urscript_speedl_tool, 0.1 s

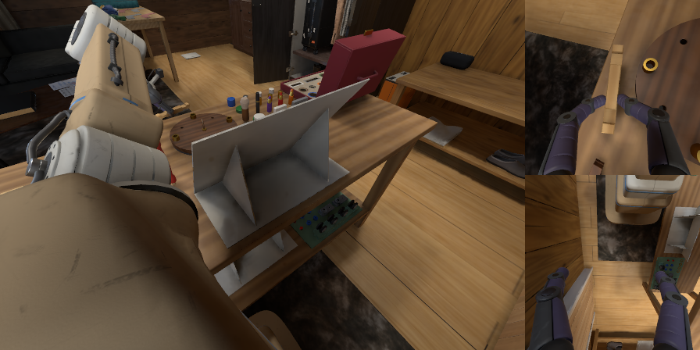R 372 233 -42, 0 100 0, -57 0 82, 126, tips 0 -74 146, 0 74 147. L -357 385 719, 15 85 51, 83 17 -53, 13, tips 0 14 146, 0 -16 146. Base. Head 55 45. Camera 444, 0 71 70, 100 0 0

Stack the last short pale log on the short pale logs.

speedl(in_tool([-0.004, -0.004, 0.002, 0.00, 0.00, 0.00]), a=5) # right
rq_move(0) # right
set_thumb([0.000, 0.000, 0.000]) # right
set_index([0.000, 0.000, 0.000]) # right
speedl(in_tool([-0.006, 0.080, -0.261, 0.00, 0.00, 0.00]), a=5) # left
rq_move(255) # left
set_thumb([0.000, -0.021, -0.012]) # left
set_index([0.000, 0.024, -0.009]) # left
set_base([0.000, 0.000, 0.00])
set_head([0.00, 0.00])
